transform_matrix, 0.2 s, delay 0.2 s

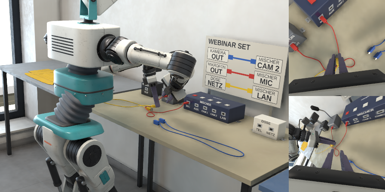R 398 -196 130, 44 68 -59, 13 -69 -71, 27. L 480 -58 45, 18 -20 -96, -64 -77 4, 12. Base. Camera -942 -1388 641, 68 68 -27, 72 -70 4
right matrix: 0.889 0.127 0.441 0.398 -0.238 -0.694 0.680 -0.196 0.392 -0.709 -0.586 0.130; gripper: 0.027
left matrix: 0.745 -0.642 0.179 0.480 -0.612 -0.765 -0.198 -0.058 0.264 0.037 -0.964 0.045; gripper: 0.012
base: 0.000 0.000 0.000

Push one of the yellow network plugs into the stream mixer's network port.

left matrix: 0.868 -0.462 0.182 0.473 -0.386 -0.858 -0.339 -0.068 0.312 0.224 -0.923 0.061; gripper: 0.000
